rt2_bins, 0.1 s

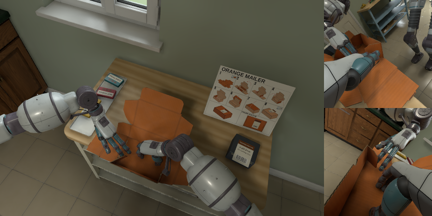R 586 -25 843, 0 0 -100, 18 98 0, 56, tips 21 20 153, 30 96 154, 6 97 154. L 606 207 843, 3 8 -100, 33 94 9, 35, tips 72 -128 92, 38 -177 120, 5 -190 125. Base. Camera 224 -156 1823, 55 15 -82, 34 -94 6

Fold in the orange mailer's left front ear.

0 128 128 128 128 128 128 138 128 128 128 128 128 128 128 127 128 124 123 126 128 128 128 180 128 128 128 128 128 128 128 128 128 128 128 128
